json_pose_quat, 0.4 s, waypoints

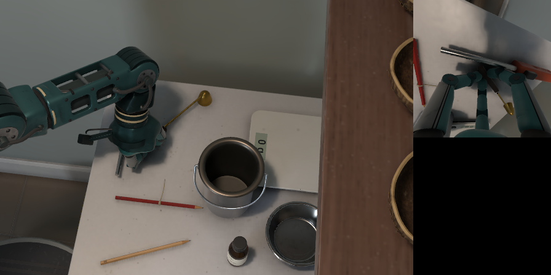R 330 -312 15, 16 -8 -98, 97 -19 18, 8, tips 0 -10 150, 17 10 152, -6 4 152. Camera -213 -483 1183, 44 4 -90, 12 -99 2
{"arm": {"position": [0.330, -0.312, 0.015], "rotation": [0.082, 0.769, 0.632, 0.039], "gripper": 0.008, "thumb": [0.000, -0.010, 0.150], "index": [0.017, 0.010, 0.152], "middle": [-0.006, 0.004, 0.152]}}

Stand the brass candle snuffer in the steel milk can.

{"arm": {"position": [0.331, -0.313, 0.046], "gripper": 0.017, "thumb": [0.000, 0.009, 0.138], "index": [-0.014, -0.009, 0.130], "middle": [0.023, -0.013, 0.127]}}
